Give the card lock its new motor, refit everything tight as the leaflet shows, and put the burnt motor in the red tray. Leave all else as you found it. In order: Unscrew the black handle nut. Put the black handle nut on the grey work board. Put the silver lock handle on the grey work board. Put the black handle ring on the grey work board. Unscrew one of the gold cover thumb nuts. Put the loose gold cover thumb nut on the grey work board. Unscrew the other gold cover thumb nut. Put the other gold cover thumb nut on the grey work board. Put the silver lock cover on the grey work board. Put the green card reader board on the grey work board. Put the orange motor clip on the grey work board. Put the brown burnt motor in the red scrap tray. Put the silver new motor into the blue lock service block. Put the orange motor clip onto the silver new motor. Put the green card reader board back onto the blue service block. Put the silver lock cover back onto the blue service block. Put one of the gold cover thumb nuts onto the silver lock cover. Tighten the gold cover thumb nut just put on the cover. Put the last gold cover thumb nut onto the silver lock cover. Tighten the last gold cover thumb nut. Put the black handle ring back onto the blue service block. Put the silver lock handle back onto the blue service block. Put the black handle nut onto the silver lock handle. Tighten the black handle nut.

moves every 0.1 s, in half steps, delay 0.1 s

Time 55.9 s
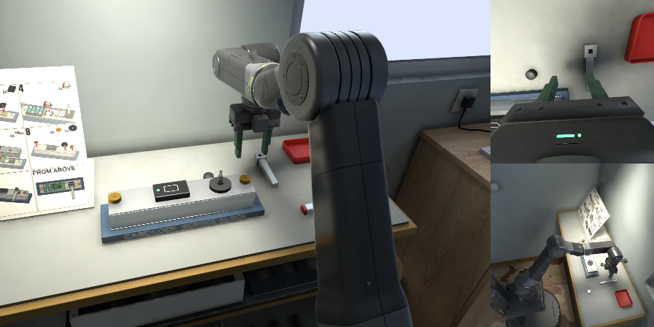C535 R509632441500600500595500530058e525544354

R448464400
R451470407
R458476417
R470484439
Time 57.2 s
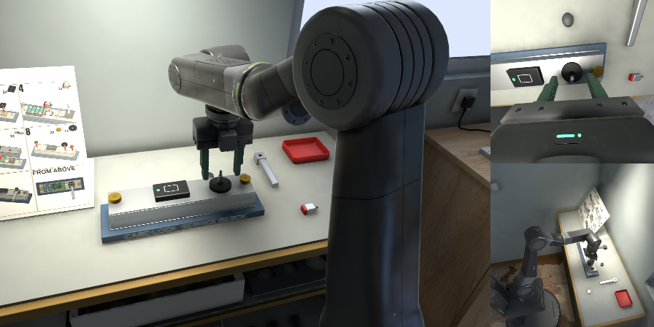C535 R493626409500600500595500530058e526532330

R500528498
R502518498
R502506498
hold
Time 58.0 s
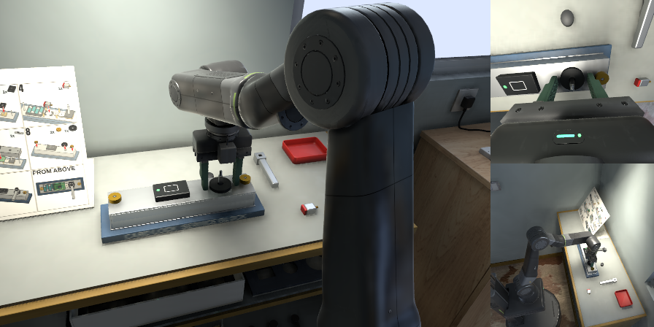C535 R493632409500600500595500530058e524533332

hold
R502498498500500500490
R502498498500500500490
R502498498500500500490
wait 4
R500480498
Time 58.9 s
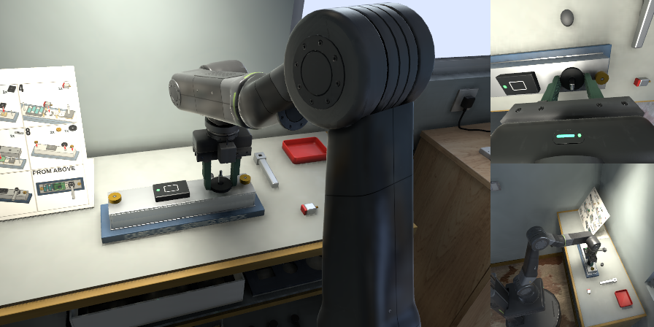C535 R493632409500600500595500530047e524533332

R500460498
R500446498
R502442500
R504442504
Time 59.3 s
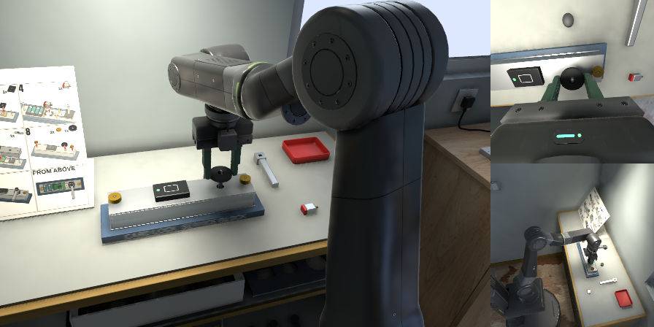C535 R493623409500600500595500530047e526532330

R505448509
R511478527
R517512550
R521542566
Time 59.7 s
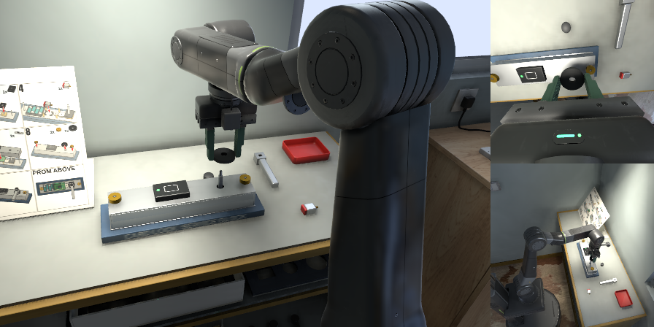C535 R495616414500600500595500530047e527531330

R525560575
R525572575
R523576569502498500500
R520572556
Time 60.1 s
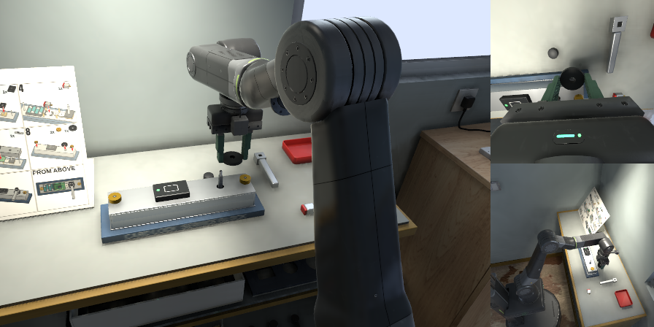C535 R500632432500600499595500530047e523541349

R516564544
R510554523
R503546506
R500532498
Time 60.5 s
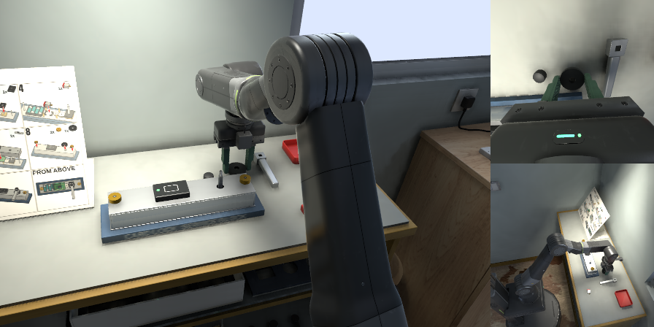C535 R502645439500600500595500531047e521547357

R500520498
R500508498
hold
hold
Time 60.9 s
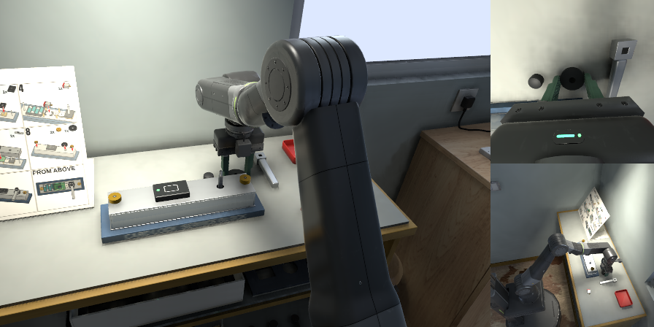C535 R502648439500600500595500531047e521548357

R500498498500500500510
R500498498500500500509
hold
hold
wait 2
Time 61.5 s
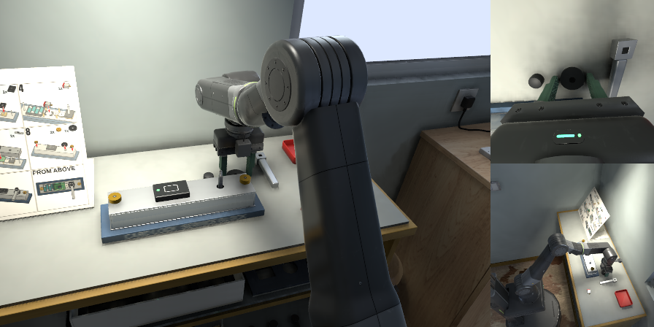C535 R502647439500600500595500531056e520548357

R502496498
R502480498
R500458496500506500500
R501442490500530500500
R504436480500556500500
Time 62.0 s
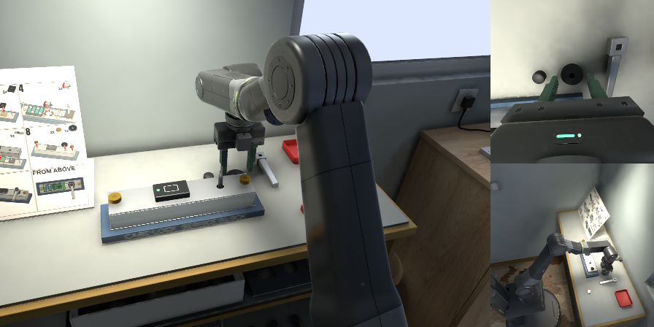C535 R502641438500600500597500526056e521546356

R505446472500580500500
R505458468500596500500
R505468466500602500500
R505474466500604500500
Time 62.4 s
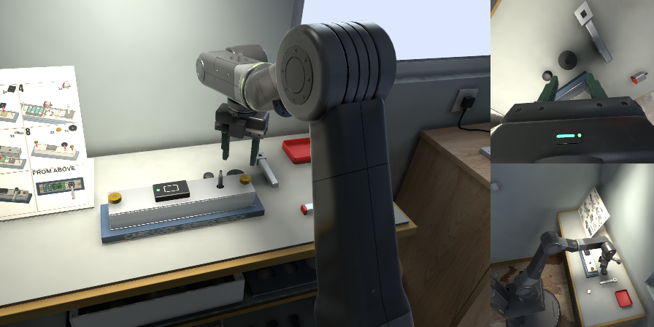C535 R504630431500600500589500454056e524540347

R505478466500604500500
R507478467500604500500
R508480465500604500500
R506484464500604500500
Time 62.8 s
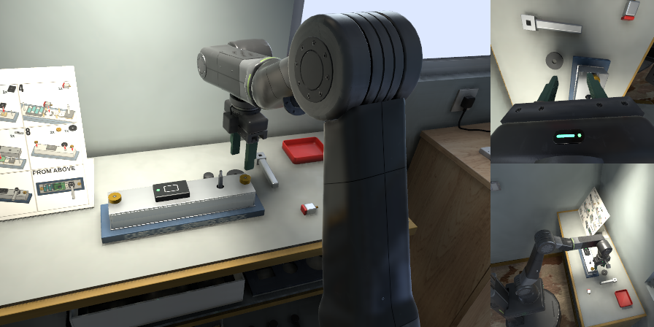C535 R505626425500600500538500408056e526536341

R505484466500602500500
R505486466500602500500
R505488468500598500500
R505492472500588500500
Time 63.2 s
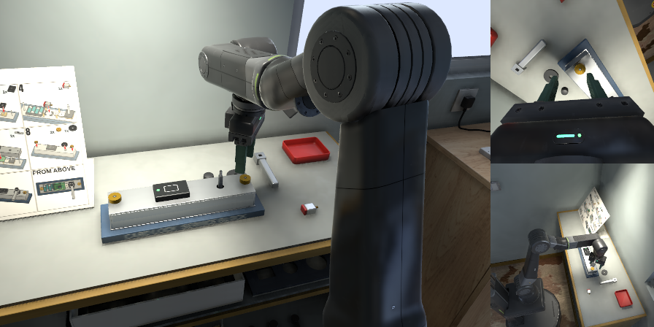C535 R506623418500600500462500408056e529533335

R504496476500568500500
R504498484500546500500
R503500490500524500500
hold
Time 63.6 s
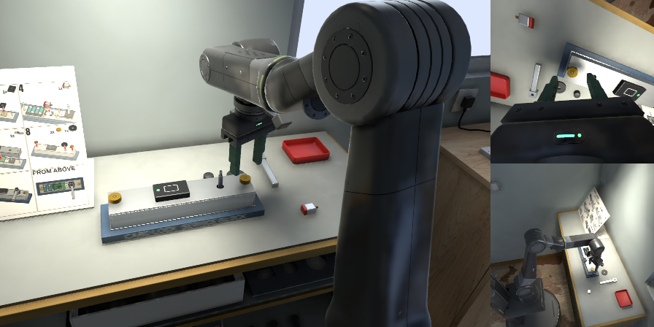C535 R506622414500600500425500434056e530531331

hold
hold
R500510498500500500480
R500522498
R500530500
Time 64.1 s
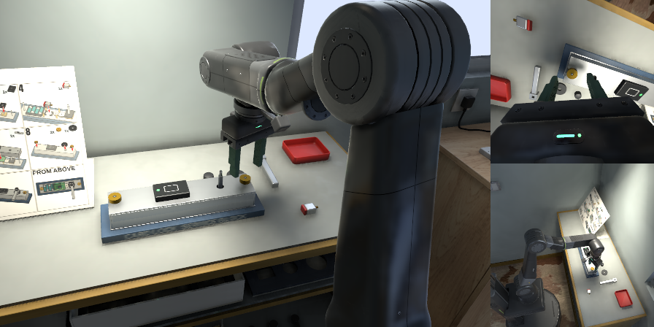C535 R506624414500600500424500435054e530531331

R502532498
R502526498
R502518498
R500510498
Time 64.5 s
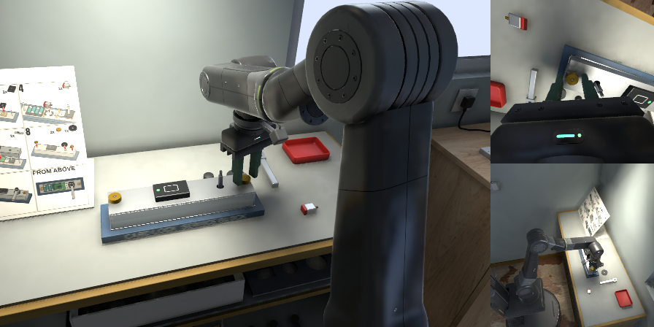C535 R507631414500600500424500435036e529532333

hold
hold
hold
R502498498500498500464
hold
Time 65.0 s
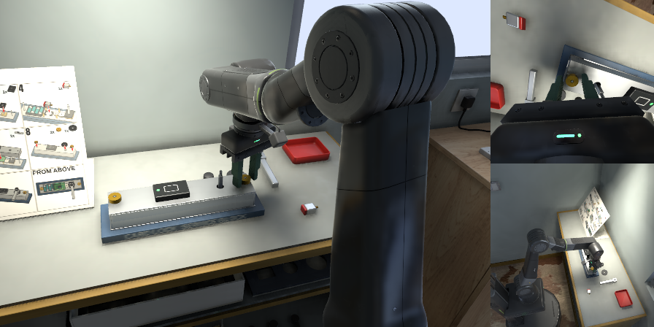C535 R506632414500600500424500435036e529532333

hold
hold
hold
hold
R500498500502474500500
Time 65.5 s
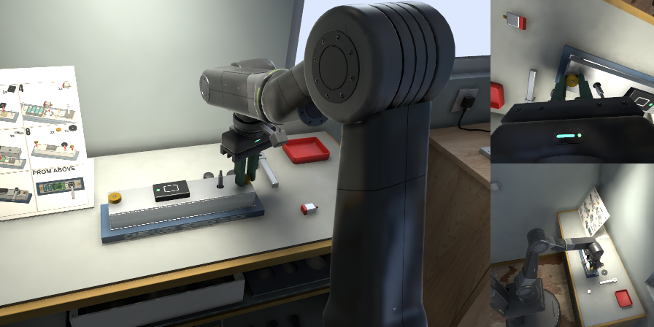C535 R507632414500600500425500434022e529532334

R500498500502428500500
R500498500500394500500
R500498498500384500500
R500498498500384502500
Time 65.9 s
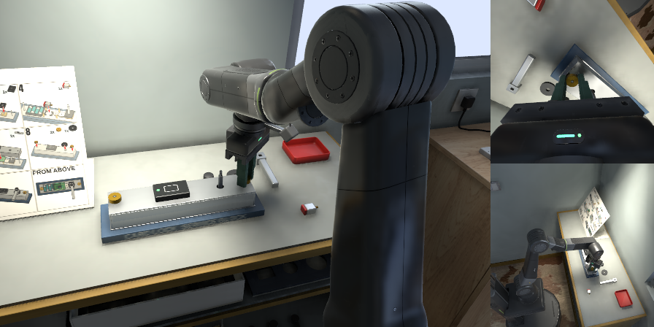C535 R507632414500600500463500407022e529532334

R500498498500384502500
R500498498500384500500
R500498498500384500500
R500498498500382500500
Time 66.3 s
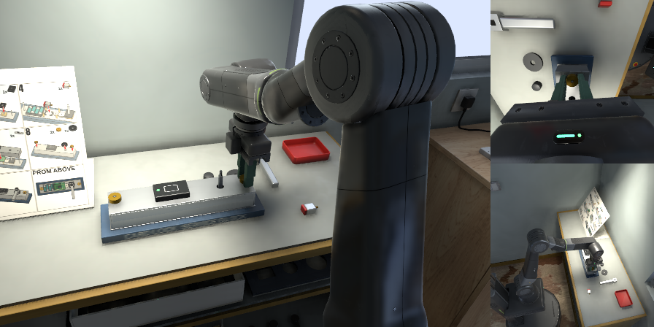C535 R507632414500600500549500413022e529532333

R500498498500382500500
R500498498500384500500
R500498498500384500500
R500498498500384500500
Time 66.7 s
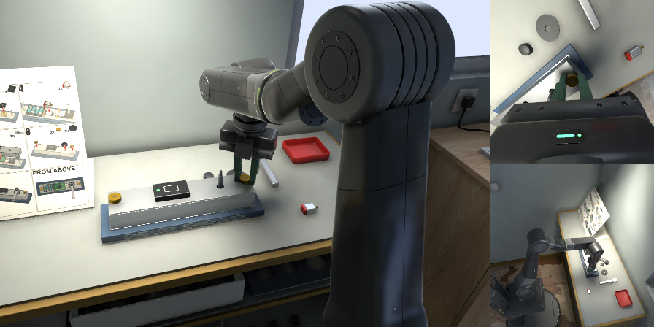C535 R507632414500600500599500484022e529532333

R502498498500384500500
R502498498500384500500
R502498498500384500500
R502498498500384500500
